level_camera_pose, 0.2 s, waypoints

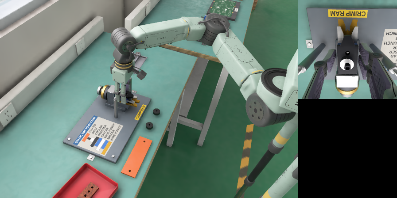R -54 722 733, 0 100 0, -36 0 -93, 46. Base. Camera 806, 4 71 70, 100 -6 0
R486680433500600500464500407046 B500500500

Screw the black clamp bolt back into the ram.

R486675433500600500463500407045
